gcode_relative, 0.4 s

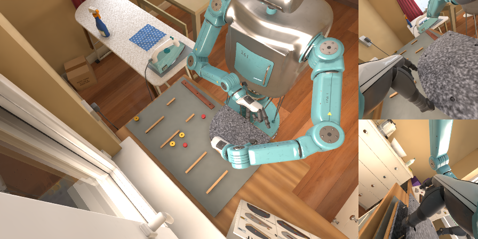R 325 186 111, 22 54 -81, 0 83 55, 66, tips 16 -7 124, 15 105 124, 6 44 75. L 518 142 83, -16 -2 -99, -7 100 0, 68, tips 14 12 122, 16 -99 125, 6 -44 75. Base. Camera 816 344 1043, -25 -41 -88, -71 69 -12

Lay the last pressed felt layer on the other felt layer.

T1 G91 G1 X1.5 Y0.7 Z-2.9 A0.0 B-0.2 C-0.4 S64.5
T1 M100 (thumb) -1.9 -0.8 -0.7
T2 G91 G1 X1.3 Y-1.3 Z-1.9 A0.1 B0.1 C-0.9 S53.1
